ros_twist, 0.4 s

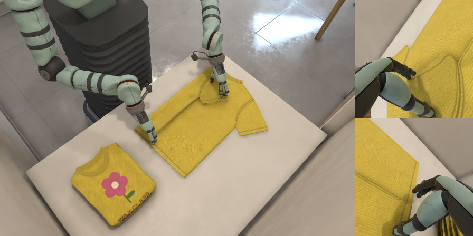R 469 -159 33, 3 0 -100, 97 -22 3, 69, tips 13 -1 105, 18 80 106, 3 80 105. L 501 188 31, 3 -1 -100, -97 25 -3, 69, tips 13 1 106, 18 -81 107, 3 -82 105. Base. Camera 861 -428 996, -33 36 -87, 69 73 4

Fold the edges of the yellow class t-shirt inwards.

right_twist: {linear: {x: 0.050, y: 0.005, z: 0.042}, angular: {x: 0.00, y: 0.01, z: -0.19}}
right_gripper: {position: 0.055}
right_thumb: {thumb_x: 0.001, thumb_y: 0.003, thumb_z: -0.004}
right_index: {index_x: 0.000, index_y: -0.008, index_z: -0.004}
right_middle: {middle_x: 0.000, middle_y: -0.010, middle_z: 0.000}
left_twist: {linear: {x: 0.048, y: 0.005, z: 0.041}, angular: {x: 0.02, y: 0.04, z: 0.16}}
left_gripper: {position: 0.066}
left_thumb: {thumb_x: 0.000, thumb_y: -0.003, thumb_z: -0.001}
left_index: {index_x: 0.000, index_y: 0.009, index_z: 0.001}
left_middle: {middle_x: 0.000, middle_y: 0.006, middle_z: 0.001}
cmd_vel: {linear: {x: 0.000, y: 0.000}, angular: {z: 0.000}}
